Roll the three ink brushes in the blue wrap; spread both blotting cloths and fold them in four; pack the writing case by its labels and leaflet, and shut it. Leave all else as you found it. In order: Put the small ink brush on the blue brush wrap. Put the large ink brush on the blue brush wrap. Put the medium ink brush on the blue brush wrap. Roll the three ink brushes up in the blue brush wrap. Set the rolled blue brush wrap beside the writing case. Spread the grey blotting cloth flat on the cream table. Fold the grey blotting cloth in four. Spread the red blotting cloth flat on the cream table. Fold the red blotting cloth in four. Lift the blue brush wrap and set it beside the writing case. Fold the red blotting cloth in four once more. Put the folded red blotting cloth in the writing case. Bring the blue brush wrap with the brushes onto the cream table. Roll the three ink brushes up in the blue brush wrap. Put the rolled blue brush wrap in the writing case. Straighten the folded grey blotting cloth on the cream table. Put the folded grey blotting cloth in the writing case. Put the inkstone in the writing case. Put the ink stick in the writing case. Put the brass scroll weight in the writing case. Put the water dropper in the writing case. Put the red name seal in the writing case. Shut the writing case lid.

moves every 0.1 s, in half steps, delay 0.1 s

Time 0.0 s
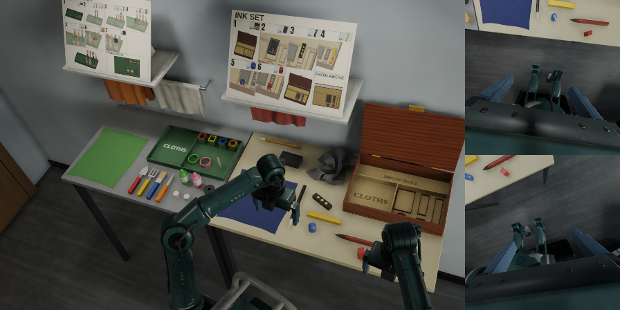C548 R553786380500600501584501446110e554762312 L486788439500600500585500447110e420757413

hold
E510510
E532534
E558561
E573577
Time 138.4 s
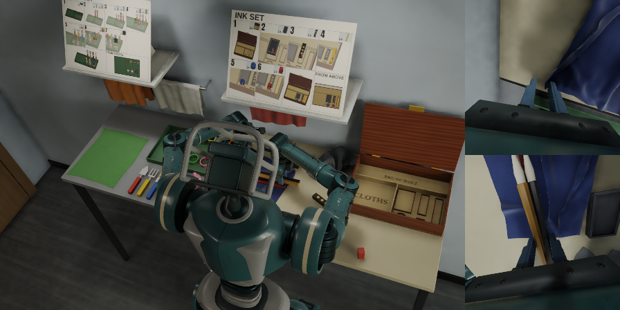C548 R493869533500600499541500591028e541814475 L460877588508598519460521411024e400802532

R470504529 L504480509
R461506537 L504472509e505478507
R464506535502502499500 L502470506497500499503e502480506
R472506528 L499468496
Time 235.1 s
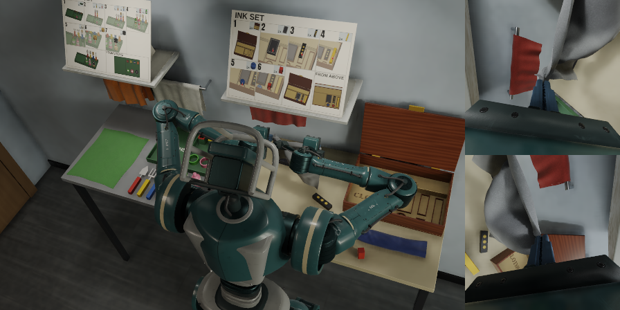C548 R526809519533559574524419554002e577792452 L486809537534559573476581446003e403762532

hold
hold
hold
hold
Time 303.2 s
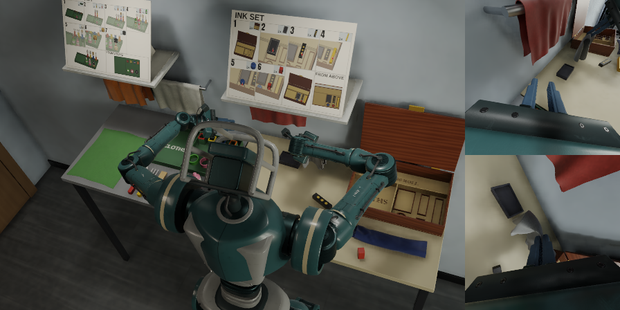C548 R527840547528575560548435559003e568782465 L450838585590541514504523403021e361806514

R540504519501486487500
R534504517501488487500
R527504513500492489500
R519502510502494493500
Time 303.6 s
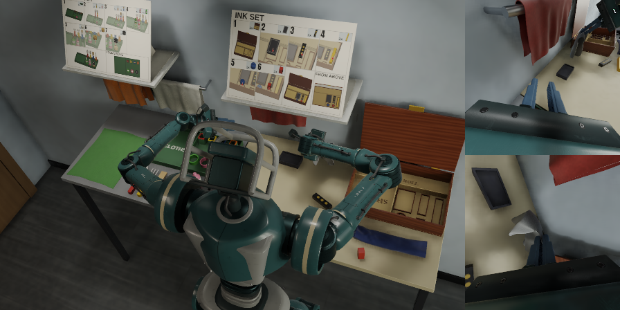C548 R535841551529572564535430562003e569781463 L450838585590541514504523403021e361806514

R510502505500496496500
R504502500
hold
hold
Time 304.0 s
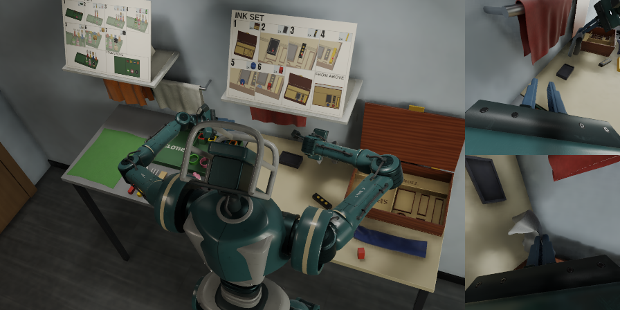C548 R537841551529571564532429563003e570781463 L450838585590541514504523403021e361806514

hold
hold
hold
hold
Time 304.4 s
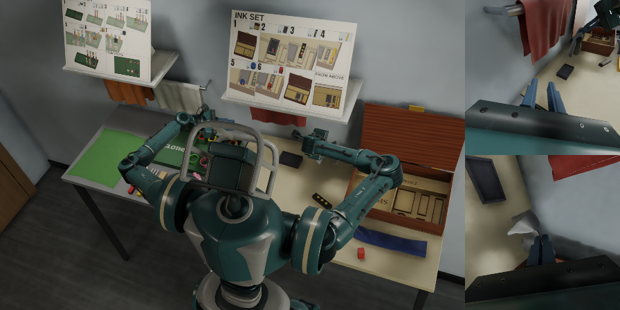C548 R537841551529571564532429563003e570781463 L450838585590541514504523403021e361806514

hold
hold
hold
hold
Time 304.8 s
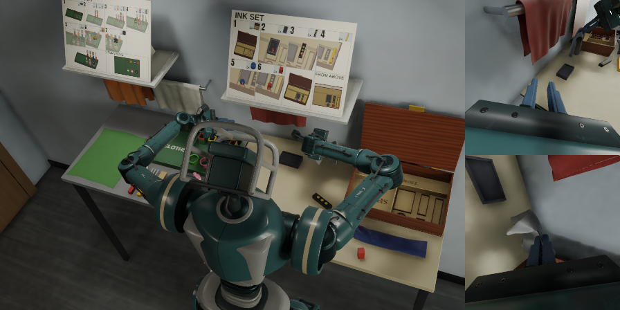C548 R537841551529571564532429563003e570781463 L450838585590541514504523403021e361806514

hold
hold
hold
R501500502
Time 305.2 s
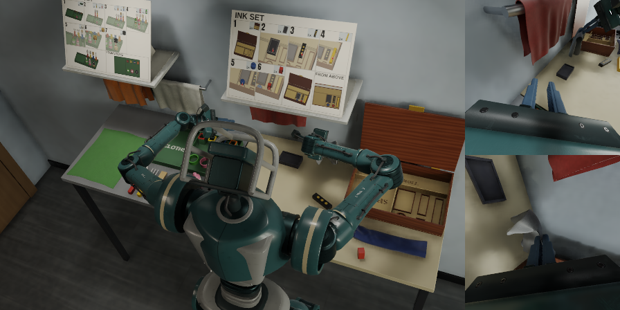C548 R537841551529571564532429563003e570781463 L450838585590541514504523403021e361806514

R507502512
R514506525
R522510534499498498500
R523510538
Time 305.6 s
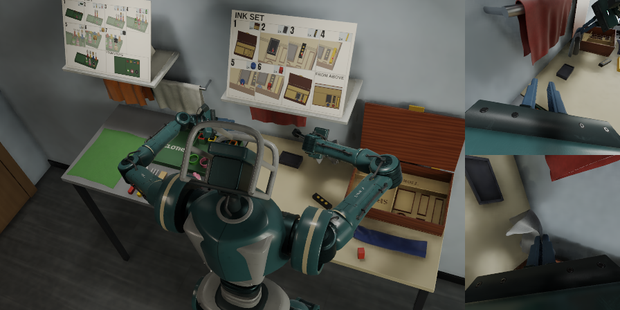C548 R539842555529571564532429563003e568782464 L450838585590541514504523403021e361806514

R524510540499496498500
R523512538
R520514529499498498500
R512518519
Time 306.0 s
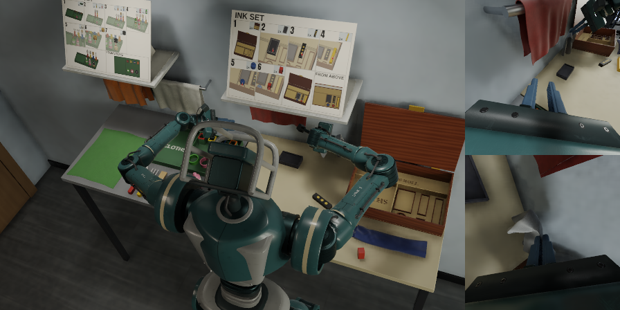C548 R544845563529571564530430564003e566784466 L450838585590541514504523403021e361806514

R505520507
R499526496e498506501
R494530490
R492532484
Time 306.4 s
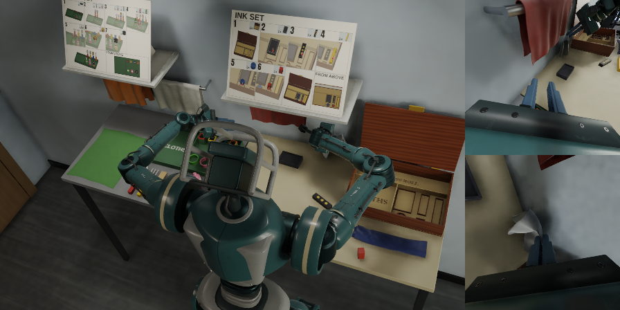C548 R544850563529571564529429564003e565786467 L450838585590541514504523403021e361806514

R492530480
R491526478
R489524477
R488524475
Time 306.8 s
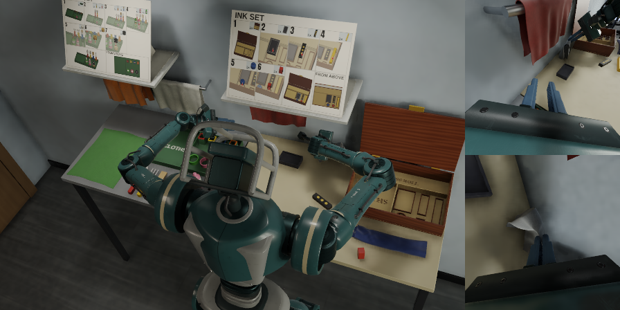C548 R542855560529571564529429564003e566789466 L450838585590541514504523403021e361806514

R490522474
R489524472
R487526473
R487528473498500501500
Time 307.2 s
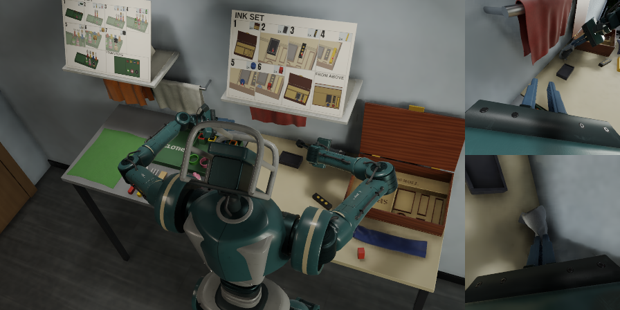C548 R540860554529571564529429564003e567792464 L450838585590541514504523403021e361806514

R490528474
R490528474496500501500
R488526475496500501500
R489526477496500501500e498506501
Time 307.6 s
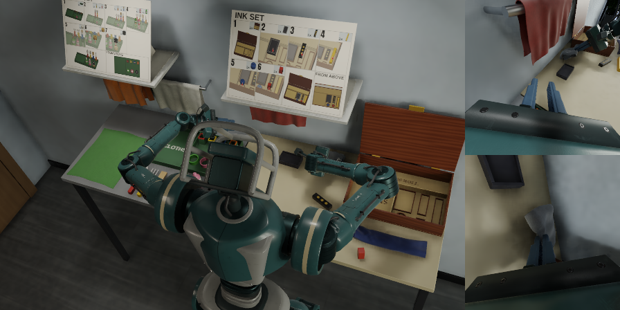C548 R538866549529572563530431566003e568795463 L450838585590541514504523403021e361806514

R489528478496500501500
R490526480494500502500
R489528478494500502500
R490524480494498502500
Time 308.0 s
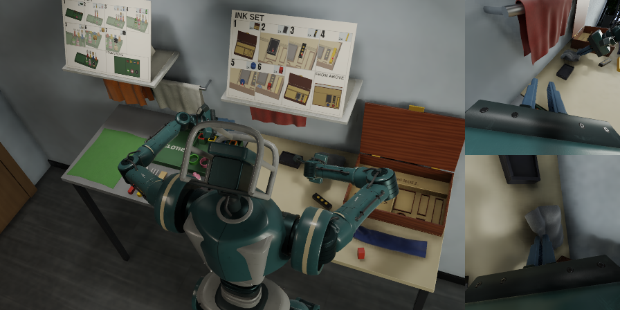C548 R535872544528575561531433568003e568797463 L450838585590541514504523403021e361806514

R493522483494498502500
R496516489496500501500
R498508494
hold
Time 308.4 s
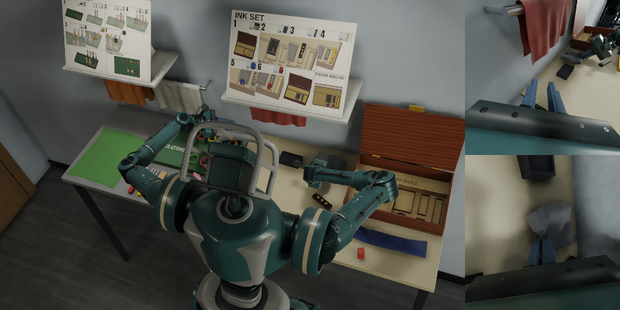C548 R534876541527576559532435570004e568799462 L450838585590541514504523403021e361806514

R500502500
hold
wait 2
R499502496
R498500494
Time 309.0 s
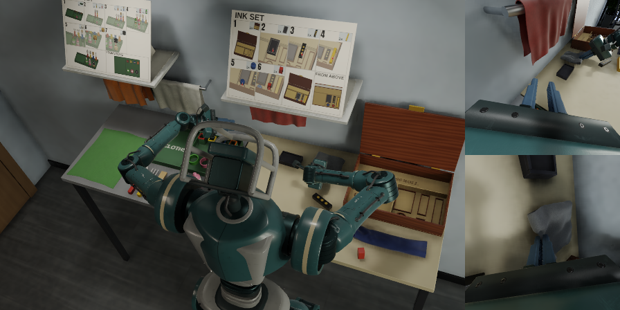C548 R534876541527576559531435570004e568799462 L450838585590541514504523403021e361806514

R497500493
R498500494498500501510
R497502497498500501504
R497500499500500500504
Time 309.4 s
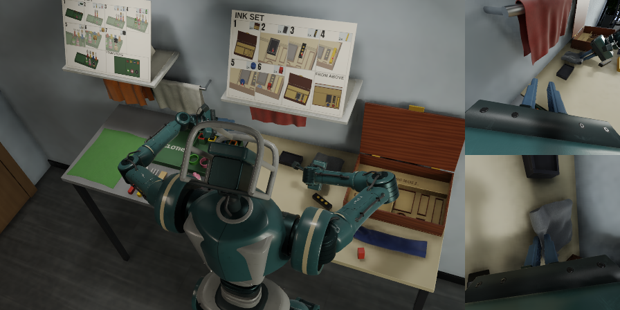C548 R533876539527577558532436570008e568799462 L450838585590541514504523403021e361806514

R499498498
R499496498500500500508
hold
R499496498
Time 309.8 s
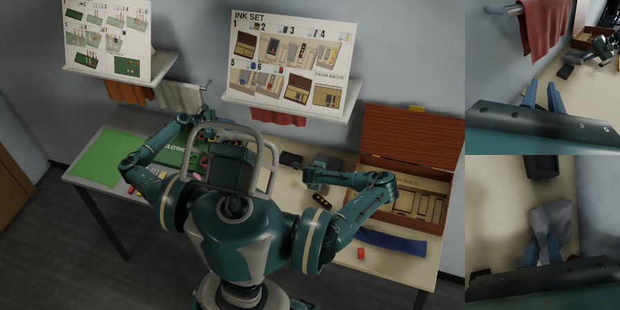C548 R533875539527577558532436570018e568799462 L450838585590541514504523403021e361806514

R496492489
R492488480498500501500
R491482476496500501500
R490478480495500504500
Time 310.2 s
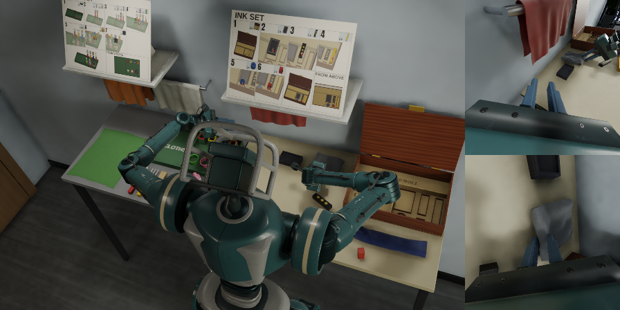C548 R532873536526578557532437571018e570797461 L450838585590541514504523403021e361806514

R492472490497500508500
R496466500497500514500
R497460508501500519500e519470484
R495458510503498525500e522472479
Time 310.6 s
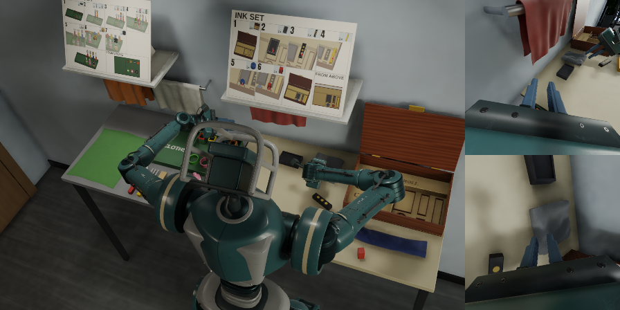C548 R530866535519581556538441572018e573793458 L450838585590541514504523403021e361806514

R497464510502498523500e521480477
R498472507503500518500
R498484505503500512500
hold
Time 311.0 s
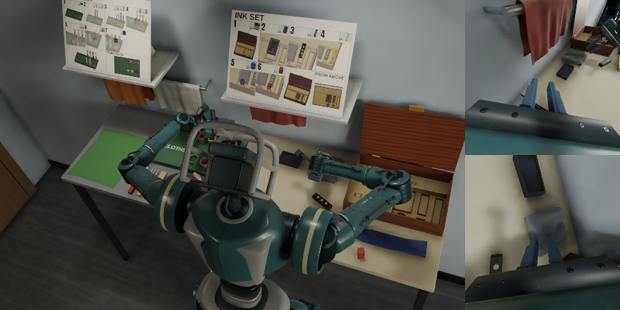C548 R530860537508581558545445571018e576790454 L450838585590541514504523403021e361806514

hold
hold
R497492503502500506500
R495484508505500513500
R494476511507500519500
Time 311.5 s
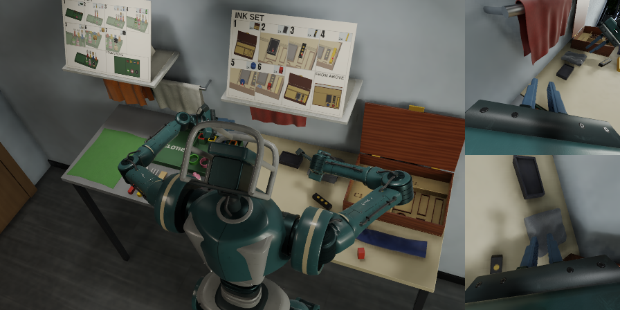C548 R530859537505581559546446570018e577790453 L450838585590541514504523403021e361806514

R494474511508500520500
R492472514509498524500
R492470514510498526500
R493470516510498526500
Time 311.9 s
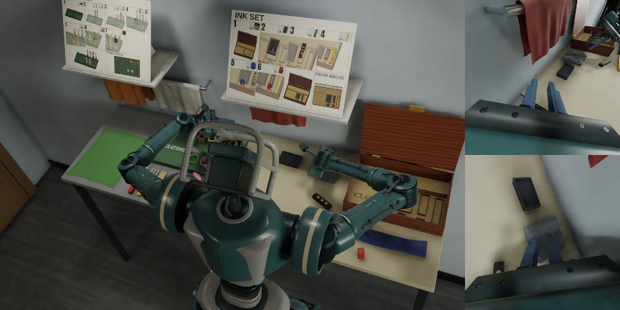C548 R528854540492577564554450567018e580790449 L450838585590541514504523403021e361806514

R493470516510500526500
R493472516510500526500
R493474516510498526500
R494476517510498526500
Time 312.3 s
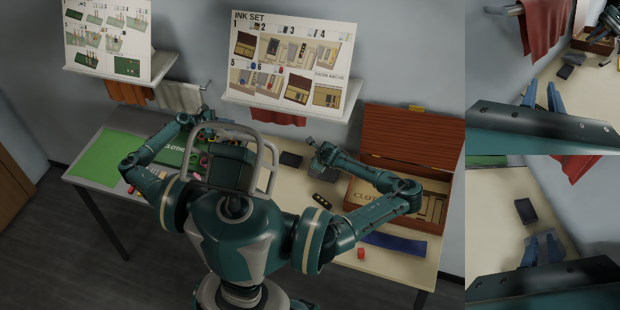C548 R527848543478569569563456564018e581791445 L450838585590541514504523403021e361806514

R497478520510498526500
R497480520508498527500
R498480522510498526500
R496480523510498526500e498494505
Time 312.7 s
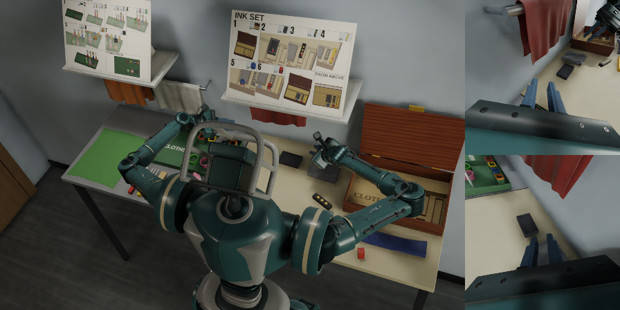C548 R526843547465559573570465563018e582792444 L450838585590541514504523403021e361806514

R498482522510498526500e498486507
R498480522509498524500e497496508
R500484522508498520500e498514501
R500486515506498515500e497532497
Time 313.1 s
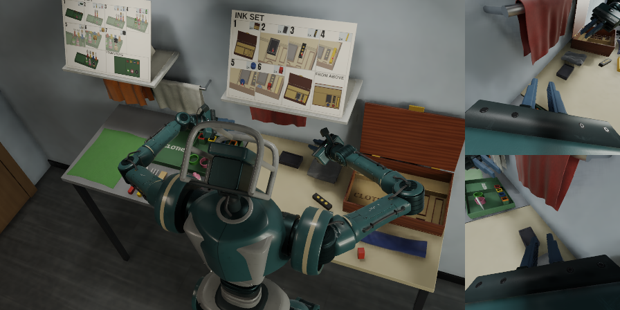C548 R525839552454547576574473561018e581791445 L450838585590541514504523403021e361806514

R500492511506500510500e497538493
R500496506505500507500e498524494
Re499508498
R500498500
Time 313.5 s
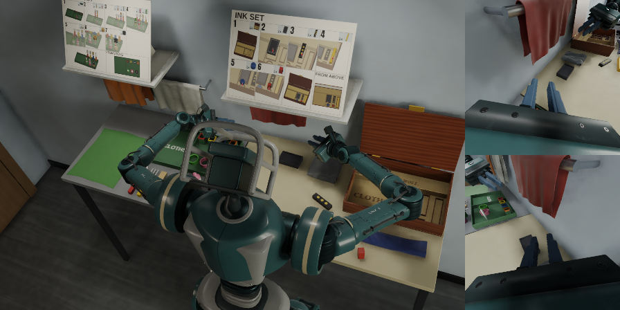C548 R525838554451541577576476561018e581797444 L450838585590541514504523403021e361806514

hold
hold
hold
R498494511499496503500 L510498509497504497500
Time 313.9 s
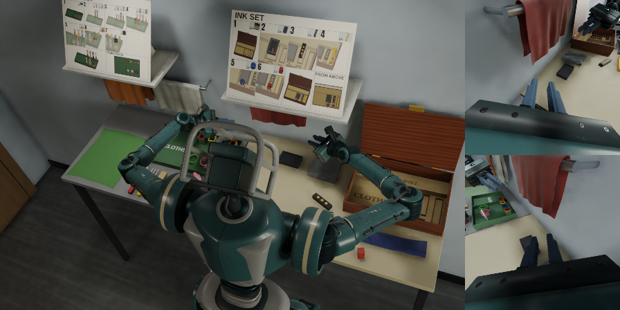C548 R525837554451541577576476561018e581796444 L450838585590541514504523403021e361806514

R498488522498492507500 L518498519494508496500
R497486531497488510500 L527498526492512495500
R496484534497488510500 L528498528492514495500
R492482533498488511500 L529496525492512495500
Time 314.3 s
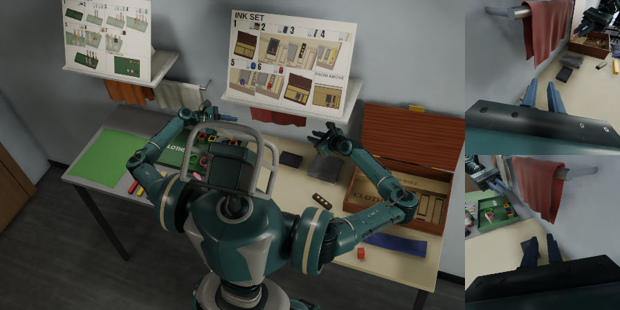C548 R525835560443539573572482566018e577804448 L455837590592538505497518402021e371809520

R493484531500488511500 L528498521491510495500
R491488527499490509500 L525500516494510496500
R490490523500492506500 L523500510494510496500
R488492520500492506500 L522502506494508496500
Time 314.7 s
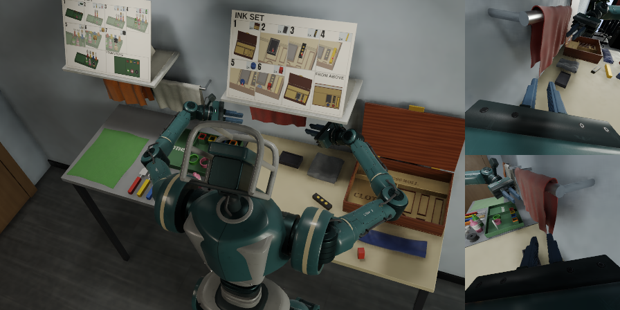C548 R523832565435535568568487572018e571808454 L460837593594535495491513401021e383809526

R489494517500494506500 L522502506497506497500
R492494514500496504500 L517502506497504497500
R494496511499496503500 L512500504
R496496506501498502500 L507502502499502498500
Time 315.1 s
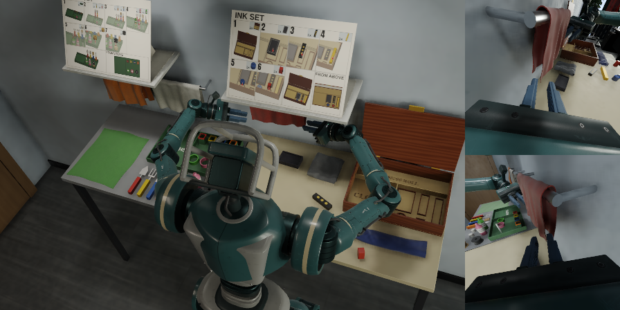C548 R521831568432533565566489575018e568809458 L464837594594533492488510401021e390809528

hold
L500500500
hold
hold
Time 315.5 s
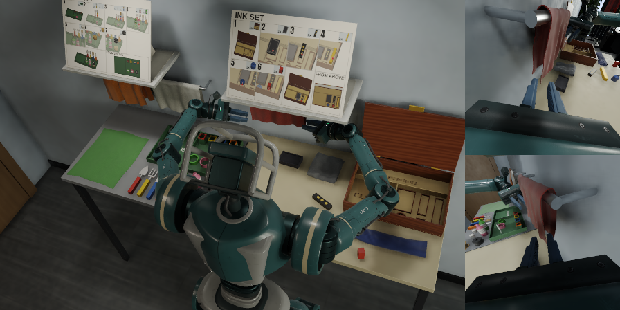C548 R521831568431533565566489575018e567809458 L464837594594532491487511401021e391809528

hold
R499504503 L506502500
R494506507 L514506499
R491508510 L521508498
R492510512 L523508498
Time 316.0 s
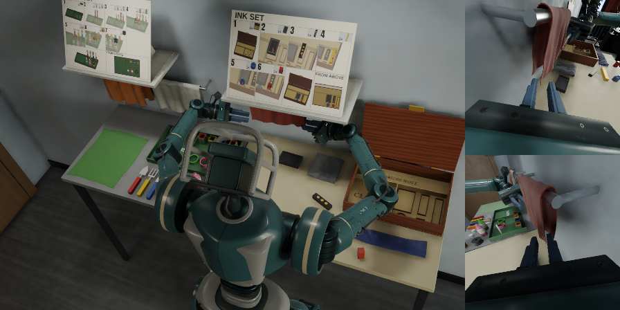C548 R520832570431533565566489575018e566810459 L467838594594532491487510401021e392810528

R489510511 L525508497
R489510511 L523508498
R492508507 L519506499
R494506507 L514504499
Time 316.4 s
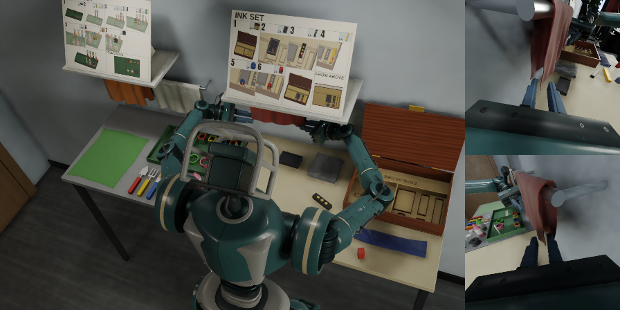C548 R517834572431533565565489575018e564811461 L471840593594532491487510401021e395810528

hold
L502502499
hold
hold
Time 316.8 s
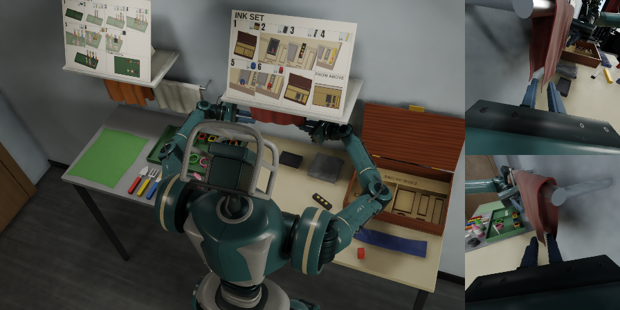C548 R517834572431533565566489575018e563811462 L472840593594532491487511401021e395811529

hold
hold
hold
hold
hold
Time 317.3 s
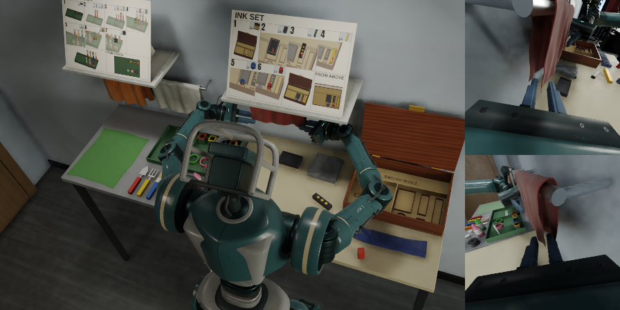C548 R517834572431533565566489575018e563811462 L472840593594532491487510401021e395811528

R498502501 L501500502500500500497
R495502504500500500497 L501500502500500500495
R495502504
R495502504500500500495 L500500500500500500495
hold
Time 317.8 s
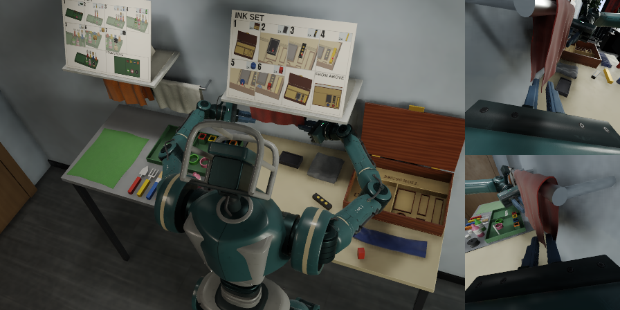C548 R517834573431533565566489575012e562811462 L472840593594532491487510401012e396811529

R497500499500500500497 L501500497500500500497
R500500496
R500500496500500500495 L499500496500500500495
R499500496 L497500497
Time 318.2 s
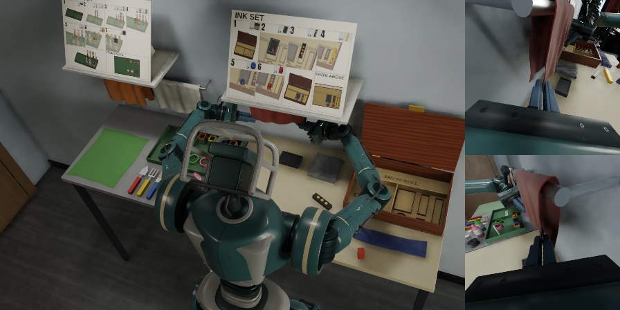C548 R516834572431533565566489575002e563811462 L473840593594532491487511401002e395811528

hold
L499500498
hold
L500500500
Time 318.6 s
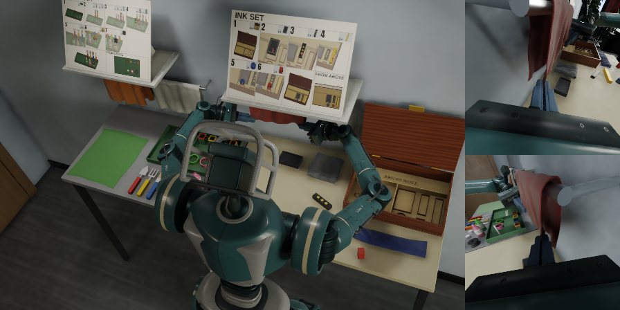C548 R516834572431533565566489575002e563811462 L472840593594532491487510401002e394811528

hold
R499500498498500501500 L500500500498500501500
R497500493494502507500 L497496493492498501500
R494498485489504511500 L494494485486496501500e473496496
R491496478486504514500 L489492478478496500500
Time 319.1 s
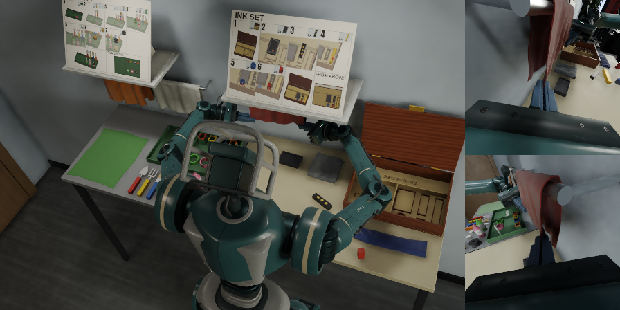C548 R516834571431532565567493574002e564811460 L472840592594532491488507401002e392811528

R491494476483504517500e519492484 L488490475476496499500
R490494474482504520500e519492484 L488490470472496500500
R488492470481506522500 L488488468470494501500
R488492468479506523500 L485486467468494502500
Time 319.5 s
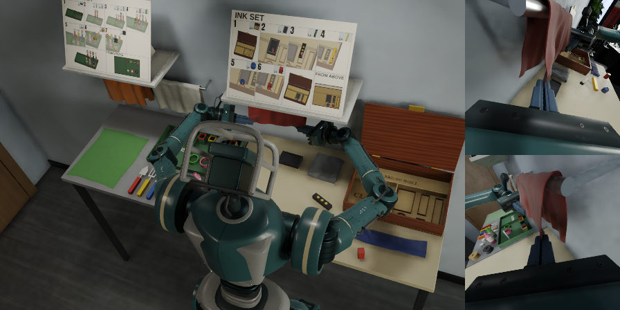C548 R514833566429531563569510572002e568810457 L470838586594531488491489401002e384811525

R487492466476506522500 L485486467468494502500
R488492468475504523500 L485488467467496502500
R488490468477504524500 L485486467467496502500
R488490468477504524500 L485486467467496504500
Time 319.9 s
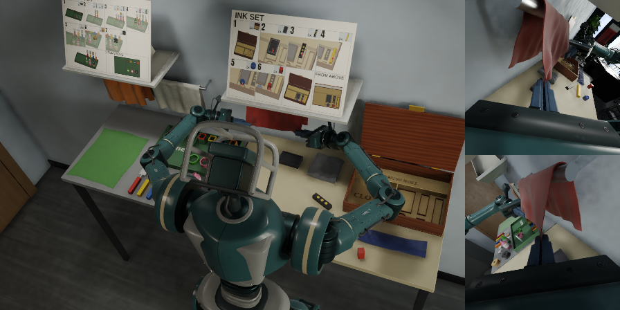C548 R511831559427530561568534565002e572809452 L467835580595529486496466406002e376810522

R488492468476506522500 L487486466469494503500
R486490471478506520500 L488484468469494503500
R488490470478504520500e518480485 L486484471469496503500
R488486470478504520500e516478487 L487484473469496503500
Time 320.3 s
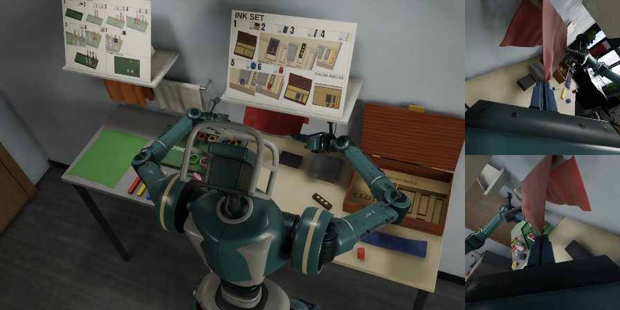C548 R508829553425528560564554555002e575807449 L464832573594528483501446416002e370808520

R488486470476504520500 L489484472469496503500e477496485
R488484470476506522500 L488482470469496503500e479502485
R489484472475506523500 L486480471467496504500e478502483
R488484470474504521500 L486480471467494504500
